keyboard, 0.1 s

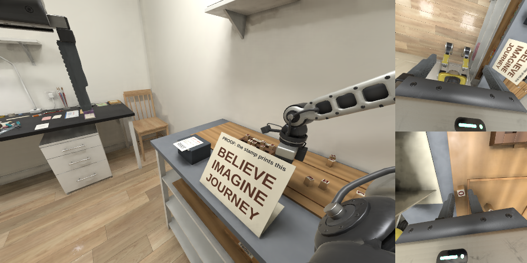R 283 336 375, 0 100 0, 67 1 74, 32. L -191 41 141, 0 100 0, 78 0 62, 110. Base. Camera 398, 0 43 90, 100 0 0

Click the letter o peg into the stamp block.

R> f7
